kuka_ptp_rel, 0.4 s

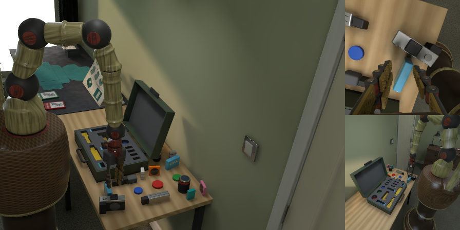R joints 35 17 57 101 -4 6 49, 337 -216 119, -1 0 -100, -98 -18 1, 42. Torso joints 438. Base. Camera -272 -1370 1209, 54 69 -48, 82 -57 10

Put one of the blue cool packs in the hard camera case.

PTP_REL {A1 -2.23, A2 -2.27, A3 3.58, A4 -0.20, A5 -0.43, A6 -1.29, A7 17.85}
